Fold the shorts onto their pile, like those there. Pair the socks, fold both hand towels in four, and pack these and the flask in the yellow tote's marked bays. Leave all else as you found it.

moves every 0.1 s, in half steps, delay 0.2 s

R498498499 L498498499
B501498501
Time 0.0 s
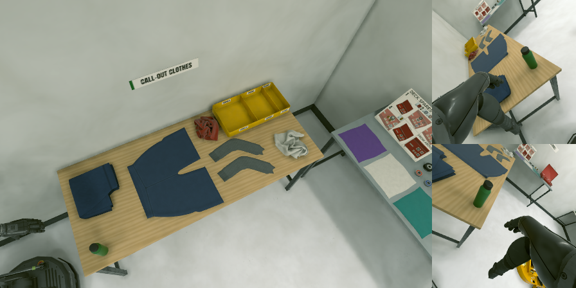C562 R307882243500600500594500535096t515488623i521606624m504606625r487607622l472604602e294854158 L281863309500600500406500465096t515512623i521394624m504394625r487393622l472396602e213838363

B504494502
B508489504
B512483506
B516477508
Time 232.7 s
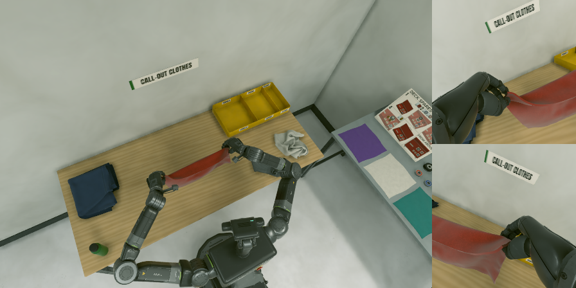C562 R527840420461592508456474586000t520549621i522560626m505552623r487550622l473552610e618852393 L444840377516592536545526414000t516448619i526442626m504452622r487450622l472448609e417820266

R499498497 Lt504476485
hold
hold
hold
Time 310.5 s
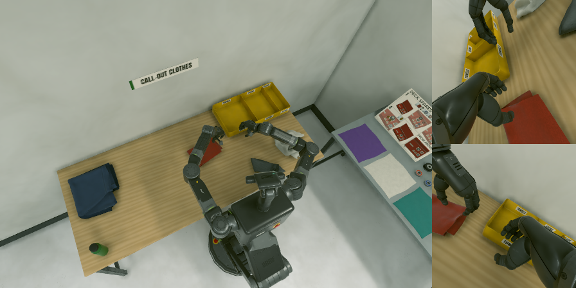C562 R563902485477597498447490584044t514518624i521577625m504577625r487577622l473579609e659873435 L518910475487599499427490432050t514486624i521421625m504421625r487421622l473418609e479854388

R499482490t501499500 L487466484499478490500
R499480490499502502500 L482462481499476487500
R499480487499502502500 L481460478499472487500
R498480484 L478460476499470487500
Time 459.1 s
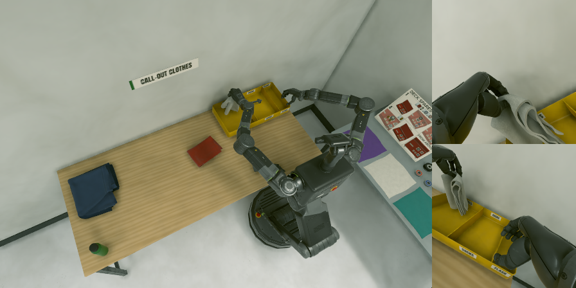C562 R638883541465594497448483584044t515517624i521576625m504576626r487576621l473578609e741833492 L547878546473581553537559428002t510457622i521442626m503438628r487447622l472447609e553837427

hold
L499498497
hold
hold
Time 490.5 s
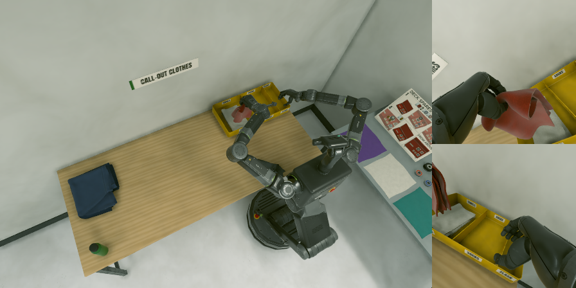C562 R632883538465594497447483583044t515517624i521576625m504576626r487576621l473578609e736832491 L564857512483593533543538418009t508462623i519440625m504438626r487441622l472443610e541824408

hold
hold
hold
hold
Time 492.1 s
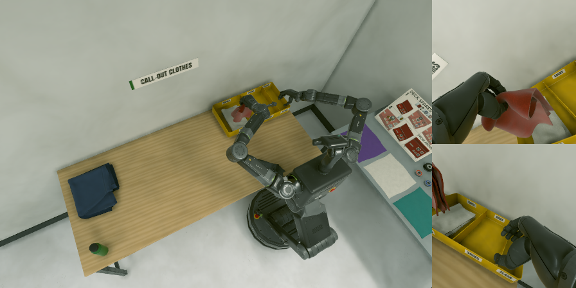C562 R632883538465594497447483583044t515517624i521576625m504576626r487576621l473578609e736832491 L564857512483593533543538418009t508462623i519440625m504438626r487441622l472443610e541824407

hold
hold
L496498507
L491498518502500501500
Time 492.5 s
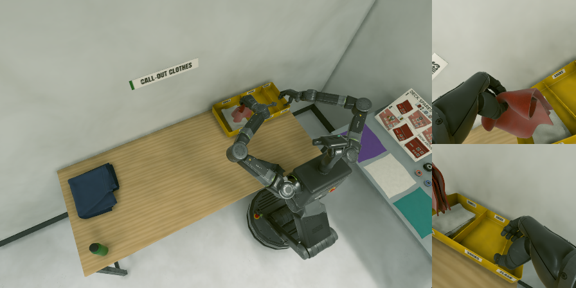C562 R632883538465594497447483583044t515517624i521576625m504576626r487576621l473578609e736832491 L564857512483593533543538418009t508462623i519440625m504438626r487441622l472443610e541824407

L486500529503500502500
L482500534506500502500
L479502539506500502500
L478502541506500502500
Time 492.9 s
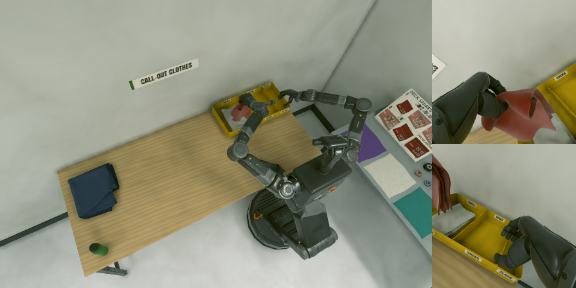C562 R632883538465594497447483583044t515517624i521576625m504576626r487576621l473578609e736832491 L561857519482592535542540418009t508462623i519440625m504437626r487441622l472443610e542826411

L478506541506498502500e515508524
L478506541507498504500
L479508539507500504500i500523490
L480510534506500502500
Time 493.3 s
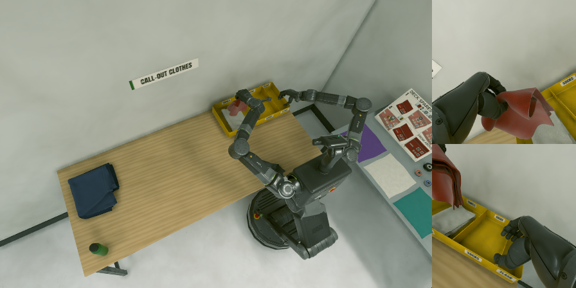C562 R632883538465594497447483583044t515517624i521576625m504576626r487576621l473578609e736832491 L557858527480590538542543420009t508462623i519440625m504437626r487441623l472443610e545828416

L480510534506500502500t511463480l500501500
L481514533508500503500t511462480i494520491
L483518532508500503500i493518492
L483524529508500503500
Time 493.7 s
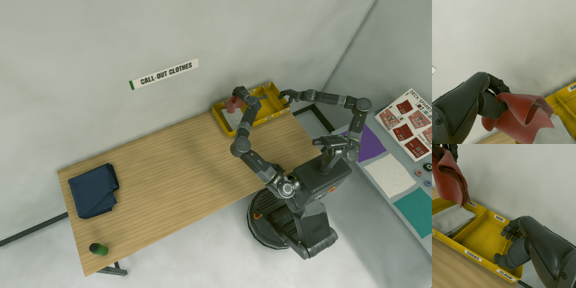C562 R632883538465594497447483583044t515517624i521576625m504576626r487576621l473578609e736832491 L552861535479589541540546421006t509462623i529445624m504437626r487441623l472444610e547832420

L483528529507500504500i491515493m500515493
L484536528507498504500l500501500e516524523
L486540522508498503500i493517492
L489542517508500503500
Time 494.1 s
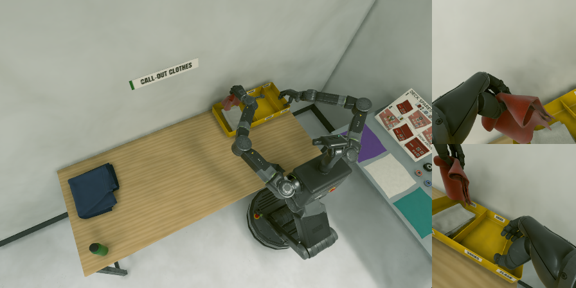C562 R632883538465594497447483583044t515517624i521576625m504576626r487576621l473578609e736832491 L548869543476586545539551424006t507461623i526444625m503437627r487441622l472444610e550837424

L491548511506500502500i495519491
L494550508505500503500m502516493
L493540510505500503500
L491524513506500502500
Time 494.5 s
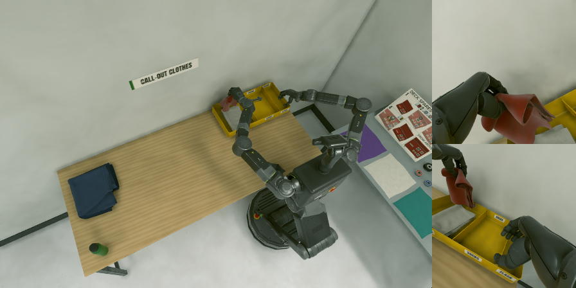C562 R632883538465594497447483583044t515517624i521576625m504576626r487576621l473578609e736832491 L547878546475584548538554425006t503461622i518444624m503437627r487441622l472445610e550844427

L487510523506500502500
L483504529506498502500
L484500528
L486500522503500502500
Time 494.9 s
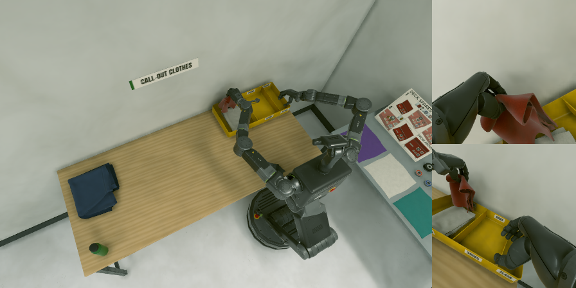C562 R632883538465594497447483583044t515517624i521576625m504576626r487576621l473578609e736832491 L544882551474582551537558427006t503461622i518444624m503437627r487441623l472445610e554849430

L492496512e519500515
L496496502
hold
hold
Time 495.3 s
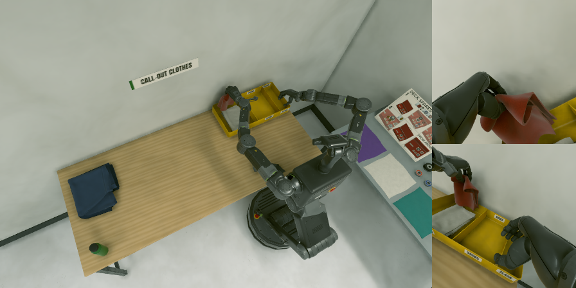C562 R632883538465594497447483583044t515517624i521576625m504576626r487576621l473578609e736833491 L542883555473581552537559428006t503461622i518444624m503437627r487440623l472445610e558849433

hold
hold
hold
hold
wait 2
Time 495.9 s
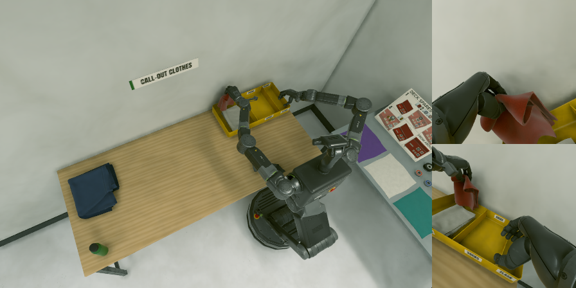C562 R632883538465594497447483583044t515517624i521576625m504576626r487576621l473578609e736833491 L542882555473581552537559428006t503461622i518444624m503437627r487441623l472445610e558849433

L502504494
L505510489
L507516483
L507518478
L510518473498500499500
L514516468497500498500
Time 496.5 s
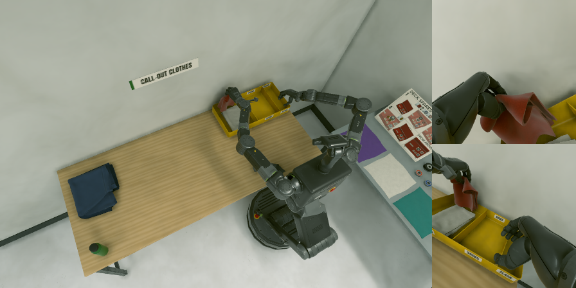C562 R632883538465594497447483583044t515517624i521576625m504576626r487576621l473578609e736833491 L543885553473581552537559428006t503461622i518444624m503437627r487440623l472445610e555851431

L516514465497500498500
L515514462497500498500
L516516465495500497500
L514518468493500496500e487494487
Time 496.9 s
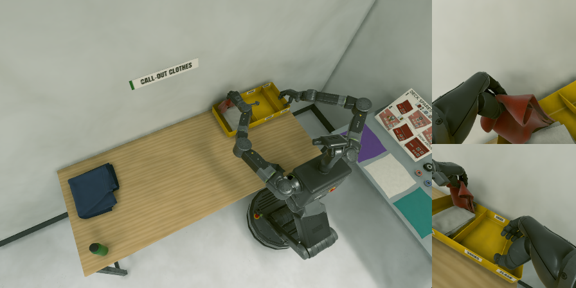C562 R632883538465594497447483583044t515517624i521576625m504576626r487576621l473578609e736833491 L547890546474582550538557427006t503461622i518444624m503437627r487441623l472445610e550852427

L513520470493500496500
L514520471491500496500
L514524471491500496500
L512524472492500494500t516462480
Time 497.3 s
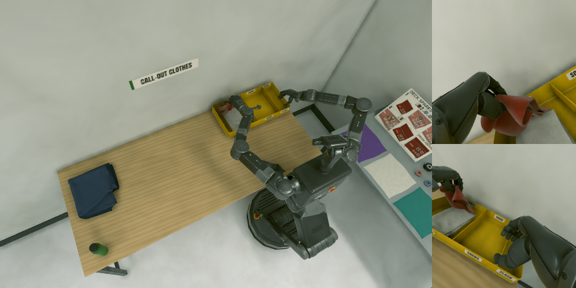C562 R632883538465594497447483583044t515517624i521576625m504576626r487576621l473578609e736832491 L550895540477586546539551424006t503462622i518445624m503437627r487441622l472445610e547851424

L512526472490500493500
L512524472487500494500
L513524473487500494500
L512524474487500494500
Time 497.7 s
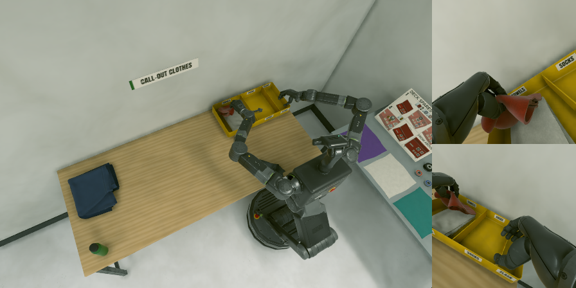C562 R632883538465594497447483583044t515517624i521576625m504576626r487576621l473578609e736832491 L553900534480590539541544420006t503462622i518445624m503437626r487441622l472445610e545852422

L512526474486500493500e500494500
L511526476486500493500
L510526478486500493500
L510528478484500492500
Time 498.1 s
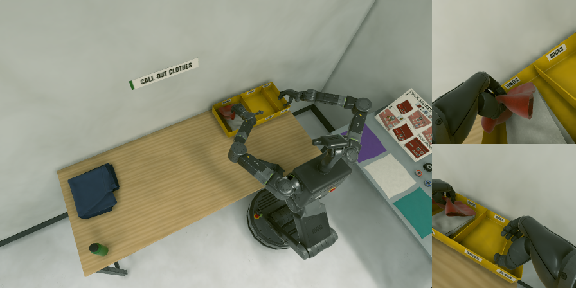C562 R632883538465594497447483583044t515517624i521576625m504576626r487576621l473578609e736832491 L555906529484593532543535417006t504462623i518445624m503438626r487441622l472445610e545851421

L509530479482500491500
L508530481482498491500
L507528483484498492500
L507524486486500493500
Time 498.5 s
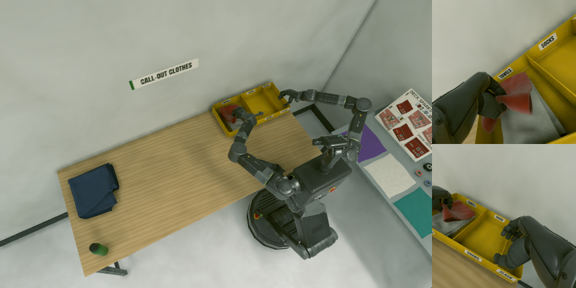C562 R632883538465594497447483583044t515517624i521576625m504576626r487576621l473578609e736832491 L558913525490597520544523413006t504463623i518446624m503438626r487441622l472445610e545853422

L506520487487500494500
L504514491492500494500
L502506494495500497500
hold
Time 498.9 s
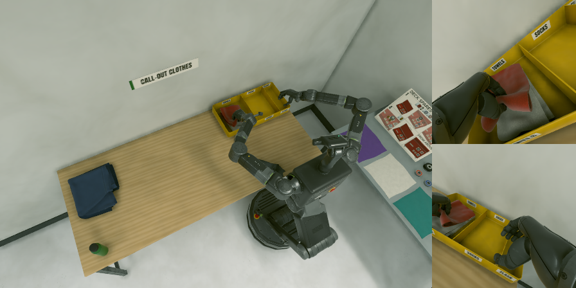C562 R632883538465594497447483583044t515517624i521576625m504576626r487576621l473578609e736832491 L559918522494599511546512412006t504463623i518446624m503439626r487442622l472445610e546854422

hold
hold
L501500496497500498500t515463482i502516493m501513494r501506498
L501500496493500496500t513477492i502508497m501509497r501503499l500498500
L501500496493500496500t512495500i502499501m501504499r501500499l500495500
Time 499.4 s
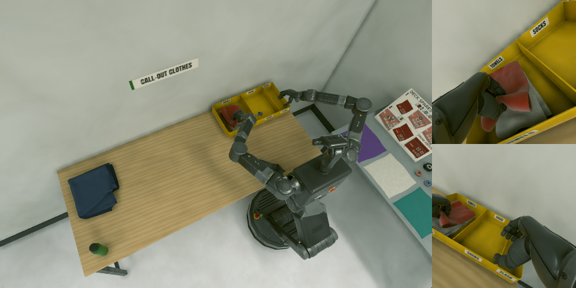C562 R632883538465594497447483583044t515517624i521576625m504576626r487576621l473578609e736832491 L560919522496600509546510411006t504464623i517446624m503439626r487442622l472445610e546854423

L501498496492500497500t511502501i502495501m501502499r501498500l500494499
L501498496494500498500t511502500i502493501m500500499r500497499l500494500e507492507
L501498496497500498500t509499500i502497501m500502499r500498500l501497500
L501498496497500498500t506501499i502495500m500498499r500496500l501495500
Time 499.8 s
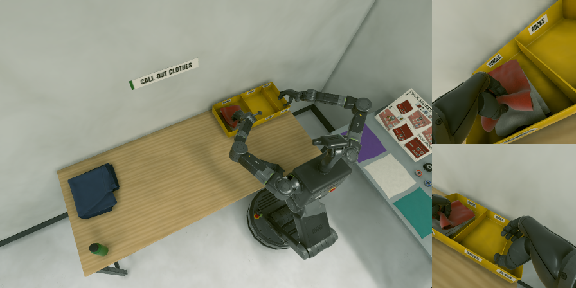C562 R632883538465594497447483583044t515517624i521576625m504576626r487576621l473578609e736832491 L560919521498600504545504411014t511469625i520441625m504439626r488440622l472440609e547853424

L501498496497500498500i501496500m500498499r500497500
L501496496t502503498i500494499m500495499r500496500l500495500
L501496496498500499500i499498500m500496500
L501496496497500498500t499505500i499498500m500496501r500496500l500496500
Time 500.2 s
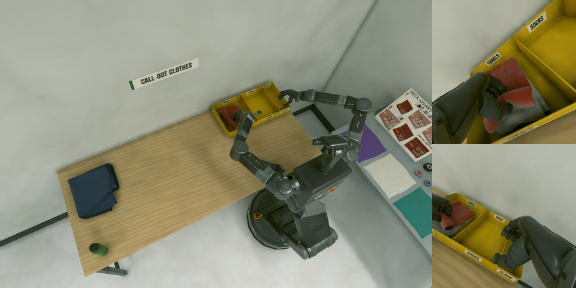C562 R632883538465594497447483583044t515517624i521576625m504576626r487576621l473578609e736832491 L560919521499600502545502411020t518471624i522435626m504436625r488436622l473434609e547853424

Lt497505501i499497500m500495501r500495500l500495500
L501496496498500499500
L501496496498500499500t498503501i500497500m500497500r500496500l500496500
L502496494497500498500t499503500i500497500m500498500r500497500l500497500
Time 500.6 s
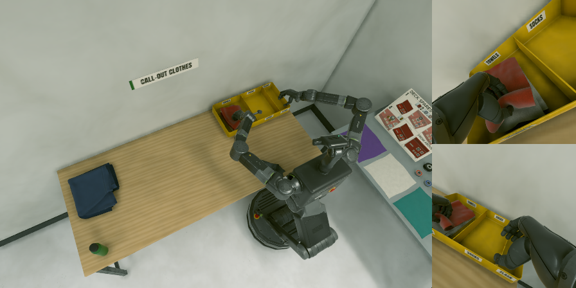C562 R632883538465594497447483583044t515517624i521576625m504576626r487576621l473578609e736832491 L560919520501600500545499411032t516477624i521430625m504430626r488430622l473428609e547853424

Lt499502500m500498500
L500496493497500501500t499503500i500497500m500497500r500497500l500497500
L500496493496498499500
L503496492495500497500t500504500i500496500m500496500r500496500l500496500
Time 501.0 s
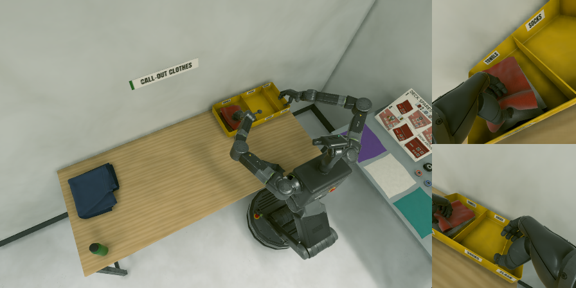C562 R632883538465594497447483583044t515517624i521576625m504576626r487576621l473578609e736832491 L561919519502600498545497411037t515479624i521427625m504427626r488427622l473425609e547852424

L504494491495500497500
hold
Ll500499500
hold
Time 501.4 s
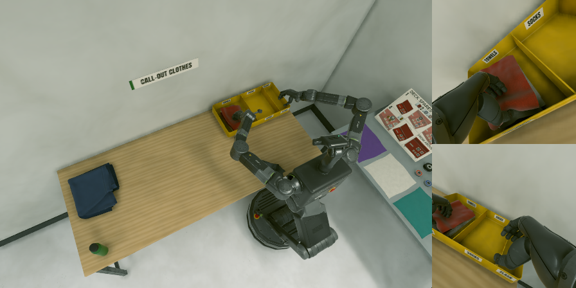C562 R632883538465594497447483583044t515517624i521576625m504576626r487576621l473578609e736832491 L561918518503600494546493411045t515483624i521423625m504423626r487423622l472421609e548852424

hold
L501488496497500498500t500501500i500499500m500499500r500499500l500499500
L502478494495500497500t500502500i500498500m500498500r500498500l500498500
L504468491497500498500
L507466483r500498500
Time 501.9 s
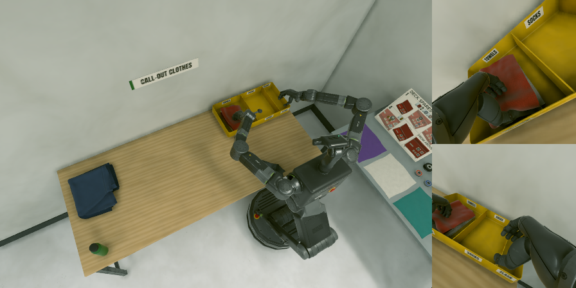C562 R632883538465594497447483583044t515517624i521576625m504576626r487576621l473578609e736832491 L562916518504600492546491411047t515484624i521422625m504422626r487422622l472419609e548851424

L510462473499502497500t500501500i500499500l500499500
L514460468501506498500t500501500i500499500m500499500
L510460466504508498500i500499500r500499500e477472470
L507462464507510497500t500501500i500499500m500499500r500499500l500499500e473476465
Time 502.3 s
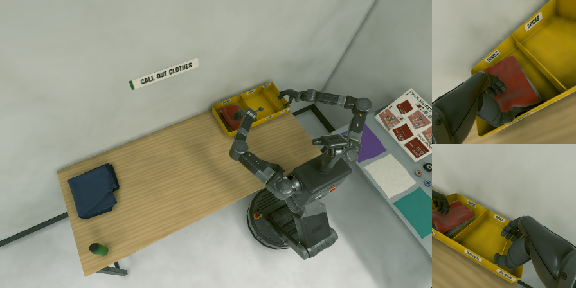C562 R632883538465594497447483583044t515517624i521576625m504576626r487576621l473578609e736832491 L563910514505599492545490411050t515486624i521421625m504421626r487420622l472418609e544847421

L502466458507512497500i500499500
L499468454505514496500t500501500i500499500m500499500r500499500l500499500
R499496497 L497470457505512496500t500501500
L496474459505510496500t500501500i500499500m500499500
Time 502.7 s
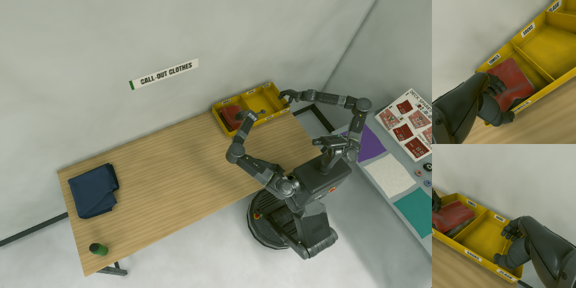C562 R632883538465594497447483583044t515517624i521576625m504576626r487576621l473578609e736833491 L565903506506600496537494407052t515486624i521420625m504420626r487419622l472417609e538843412

L496482466504508498500
L497488472503506499500
L498492484
L499496494501502498500
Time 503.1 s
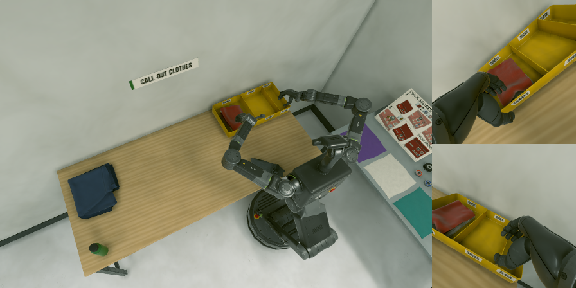C562 R632883538465594497447483583044t515517624i521576625m504576626r487576621l473578609e736833491 L564898499508600499531496405053t515487624i521419625m504419626r487419622l472417609e533842404

hold
hold
L499496487500506500500
L497496479500512500500t500501500m500499500r500499500l500499500
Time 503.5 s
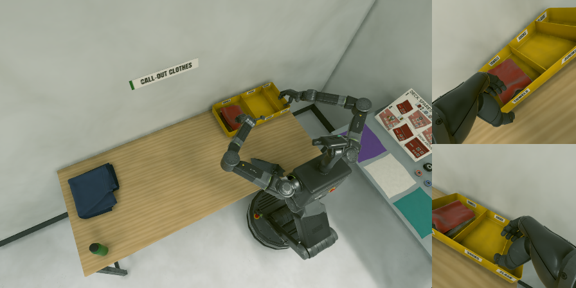C562 R632883538465594497447483583044t515517624i521576625m504576626r487576621l473578609e736833491 L564898498508600499529497404053t515487624i521419625m504419626r487419622l472417609e533843403

L494496470500518500500
L494496462501524498500i500499500
L494494455501528498500
L492494451501532498500t500501500r500499500e483500450
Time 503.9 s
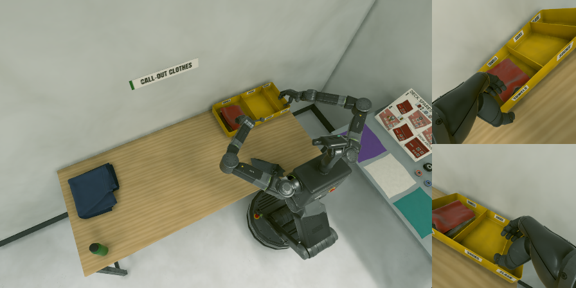C562 R632883538465594497447483583044t515517624i521576625m504576626r487576621l473578609e736833491 L563897492508600498517497402055t515488624i521419625m504418626r487418622l472416609e530843397

L491494448501534498500e484502448
L493494450501532498500i500499500m500499500l501499500
L493496450499532497500
L492494451499532497500
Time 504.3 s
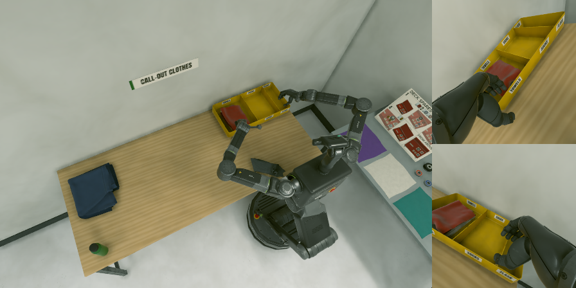C562 R632883538465594497447483583044t515517624i521576625m504576626r487576621l473578609e736833491 L561897482508600497494498400056t515489624i521418625m504418626r487417622l472415609e526844385

L492494451500532500500
L493494450500532500500t500501500r500499500
L493494450501532498500
L493494450499532497500i500499500m500499500l500499500
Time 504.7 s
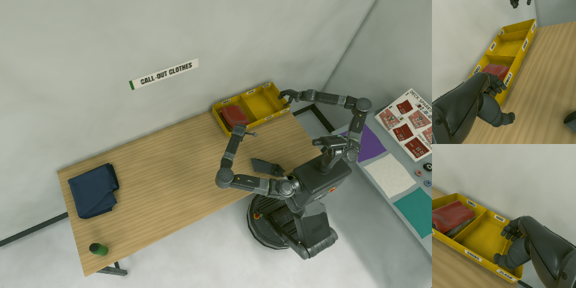C562 R632883538465594497447483583044t515517624i521576625m504576626r487576621l473578609e736832491 L560896473508600496473498404057t515489624i521417625m504417626r487417622l473415609e524847376

L493494450499532497500
L493494450501534498500t500501500r500499500
L493496450501534498500
L492496451500532500500m500499500
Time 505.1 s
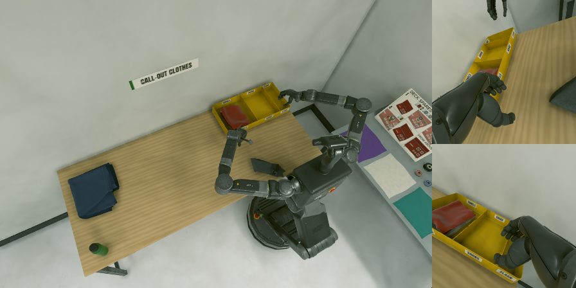C562 R632883538465594497447483583044t515517624i521576625m504576626r487576621l473578609e736832492 L558895461508599494449500414058t515490624i521417625m504417626r487416622l473414609e524849368

L493494457498528499500
L495494461498526499500
L496496466500522500500
L498496474500516500500
